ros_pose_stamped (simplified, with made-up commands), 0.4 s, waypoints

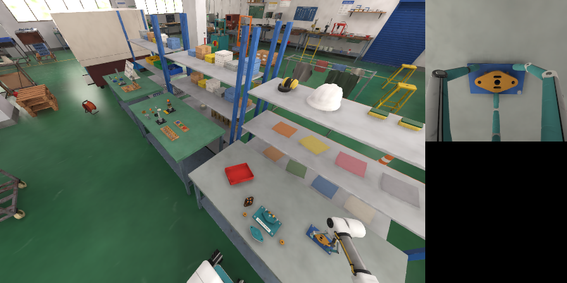R 675 -305 875, 0 0 -100, 54 84 0, 90, tips 0 -51 199, 45 26 199, -45 26 199. Base. Camera 38 49 1986, 50 50 -71, 71 -71 -1
pose: {position: {x: 0.6748, y: -0.3052, z: 0.8748}, orientation: {x: -0.281, y: -0.960, z: 0.002, w: 0.002}}
gripper: {position: 0.0902}
thumb: {thumb_x: 0.0000, thumb_y: -0.0513, thumb_z: 0.1993}
index: {index_x: 0.0447, index_y: 0.0259, index_z: 0.1992}
middle: {middle_x: -0.0446, middle_y: 0.0258, middle_z: 0.1993}
base: {forward: 0.0000, left: 0.0000, turn_left: 0.000}

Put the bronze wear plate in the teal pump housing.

pose: {position: {x: 0.6755, y: -0.3052, z: 0.8750}, orientation: {x: -0.281, y: -0.960, z: 0.002, w: 0.002}}
gripper: {position: 0.0612}
thumb: {thumb_x: 0.0000, thumb_y: -0.0311, thumb_z: 0.1993}
index: {index_x: 0.0283, index_y: 0.0162, index_z: 0.1992}
middle: {middle_x: -0.0420, middle_y: 0.0250, middle_z: 0.1993}
